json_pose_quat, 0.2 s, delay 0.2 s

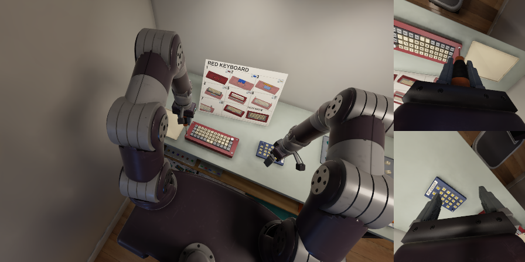R 421 -183 974, -1 0 -100, -78 63 1, 88. L 405 267 1036, 0 0 -100, -15 99 0, 30. Base. Head 24 60. Camera 4 28 1751, 45 20 -87, 41 -91 0
{"right": {"position": [0.421, -0.183, 0.974], "rotation": [0.003, 0.431, -0.902, -0.003], "gripper": 0.088}, "left": {"position": [0.405, 0.267, 1.036], "rotation": [0.002, 0.075, -0.997, 0.000], "gripper": 0.030}, "base": [0.000, 0.000, 0.000], "head": [0.420, 1.050]}

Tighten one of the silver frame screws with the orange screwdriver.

{"left": {"position": [0.406, 0.267, 1.028], "rotation": [0.001, 0.203, -0.979, -0.001], "gripper": 0.000}}
